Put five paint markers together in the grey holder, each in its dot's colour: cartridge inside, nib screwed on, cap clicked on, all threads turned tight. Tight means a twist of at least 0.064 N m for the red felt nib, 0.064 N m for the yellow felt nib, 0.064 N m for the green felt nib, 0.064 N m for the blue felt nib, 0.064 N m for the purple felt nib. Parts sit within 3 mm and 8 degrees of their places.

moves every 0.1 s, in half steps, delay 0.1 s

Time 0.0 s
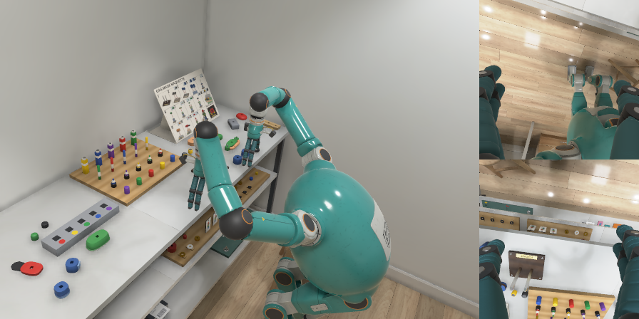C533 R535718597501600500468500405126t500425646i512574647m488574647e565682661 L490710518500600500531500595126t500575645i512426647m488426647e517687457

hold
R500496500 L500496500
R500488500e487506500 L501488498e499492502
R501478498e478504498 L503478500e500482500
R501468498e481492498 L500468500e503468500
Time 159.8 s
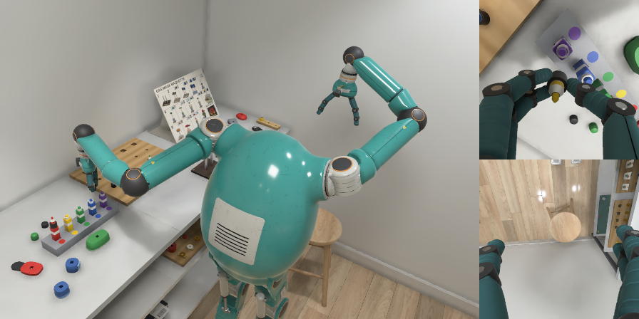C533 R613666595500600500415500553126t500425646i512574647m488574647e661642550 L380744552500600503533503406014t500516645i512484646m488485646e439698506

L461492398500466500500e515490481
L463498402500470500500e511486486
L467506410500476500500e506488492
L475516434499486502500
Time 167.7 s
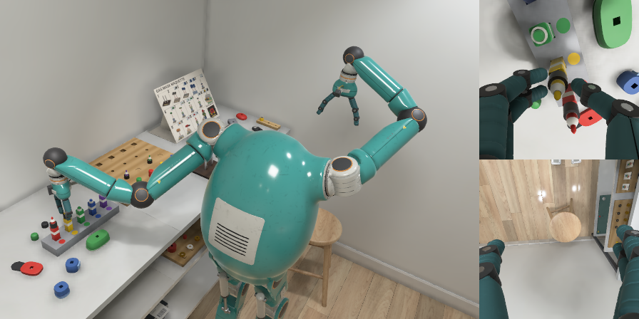C533 R613666595500600500415500553126t500425646i512574647m488574647e661642550 L369749522500600500559500419027t500523645i512479646m488479647e439717518

Lt500496500
L500500500500508500500t500496500i500505500m500505500
L499502502500550500500t500496500i500505500m500505500e506470469
L500502500500594500500t500501500i500501500m500505500
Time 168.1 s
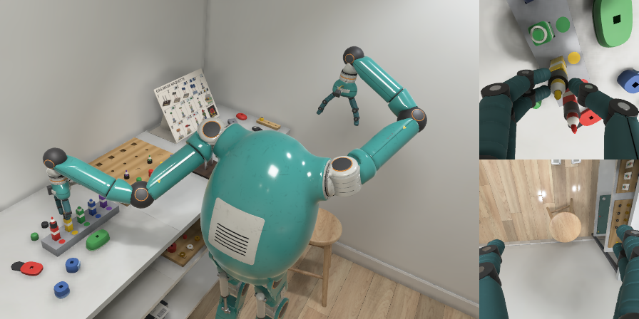C533 R613666595500600499415500553126t500425646i512574647m488574647e661642550 L369749522500600500553500415018t500519645i512483647m488484647e439714514

L500500497502612501500t500499500m500501500
L497500500502618501500t500494498i500504498m500503498
L497500500502618501500t500488496i500508497m500505497e501478486
L500500500502618501500t500486495i500511496m500508497
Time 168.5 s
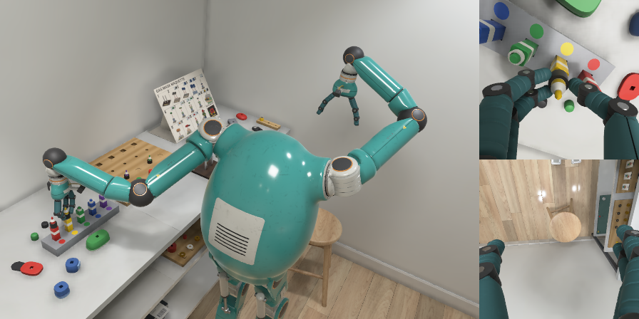C533 R613666595500600500415500553126t500425646i512574647m488574647e661642550 L369749522500600500471500404016t500518645i512483647m488486646e440707509

L500500500502618501500e502480488
L499500502502618501500i500512496m500508497e498484493
L498500503502618501500e498490496
L499500502500616500500
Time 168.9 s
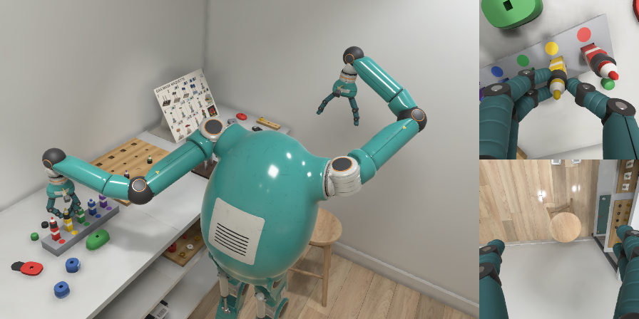C533 R613666595500600499415500553126t500425646i512574647m488574647e661642550 L369750522500600500407500463014t500516645i512484647m488486646e440704507

L499500502500618500500e501484493
L500500500502618501500
L502500501502618501500
L502500501502618501500e503486492
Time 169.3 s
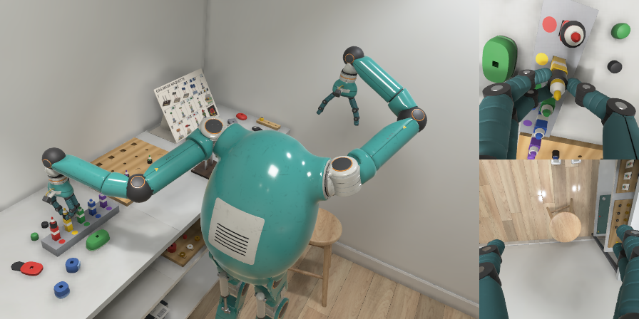C533 R613666595500600500415500553126t500425646i512574647m488574647e661642550 L369750523501600500413501549014t500516645i512484647m488487646e440699505

L502500501502618501500
L502500501502618501500
L502500501502618501500e502488494
L502500501502618501500e502508501
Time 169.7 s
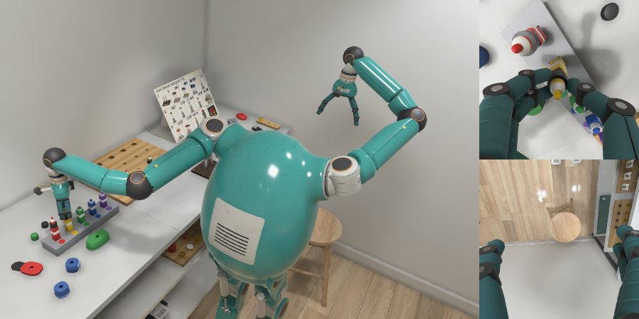C533 R613666595500600499415500553126t500425646i512574647m488574647e661642550 L369750523500600500484500599014t500516645i512484647m488487646e441696504

L502500501502618501500e502510501
L501500498502618501500
L501500498500618500500e502494497
L501500498500608500500
